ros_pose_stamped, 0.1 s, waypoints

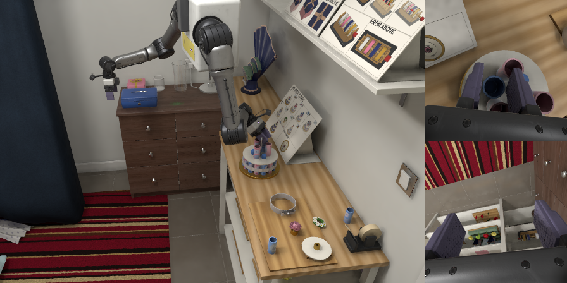R 432 -446 241, 0 0 -100, -24 -97 0, 94. L -264 117 159, -54 53 -66, 70 71 0, 34. Base. Camera 435 1455 1098, -25 -80 -54, -95 30 0
right_pose: {position: {x: 0.4316, y: -0.4464, z: 0.2409}, orientation: {x: -0.993, y: 0.121, z: -0.002, w: 0.001}}
right_gripper: {position: 0.0940}
left_pose: {position: {x: -0.2642, y: 0.1169, z: 0.1587}, orientation: {x: -0.344, y: -0.842, z: -0.158, w: 0.384}}
left_gripper: {position: 0.0337}
base: {forward: 0.0000, left: 0.0000, turn_left: 0.000}

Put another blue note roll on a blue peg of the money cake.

right_pose: {position: {x: 0.4316, y: -0.4463, z: 0.2409}, orientation: {x: -0.993, y: 0.120, z: -0.002, w: 0.002}}
left_pose: {position: {x: -0.2635, y: 0.1176, z: 0.1927}, orientation: {x: -0.344, y: -0.843, z: -0.157, w: 0.383}}
base: {forward: 0.0003, left: 0.0009, turn_left: 0.000}
